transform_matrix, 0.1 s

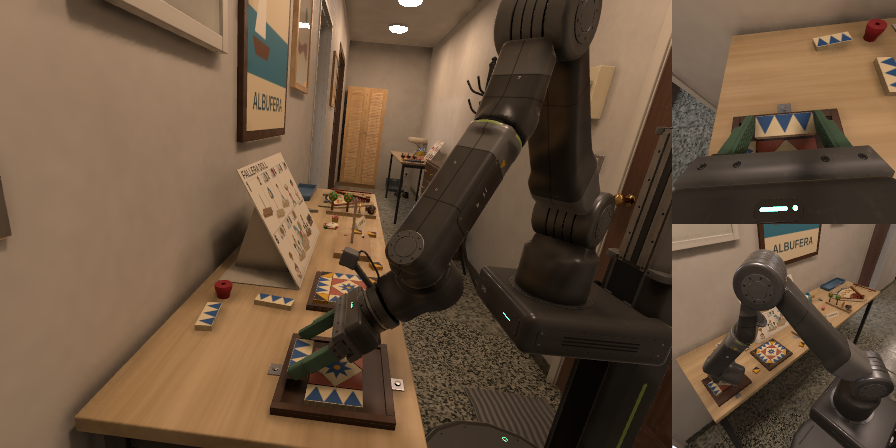R 591 274 44, 77 -3 -64, -4 -100 -1, 79. Camera 560 724 389, 0 -96 -29, -100 -3 9
matrix: 0.641 -0.040 0.766 0.591 -0.030 -0.999 -0.027 0.274 0.767 -0.006 -0.642 0.044; gripper: 0.079

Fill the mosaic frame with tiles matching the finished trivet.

matrix: 0.641 -0.039 0.767 0.591 -0.030 -0.999 -0.026 0.274 0.767 -0.006 -0.642 0.040; gripper: 0.069
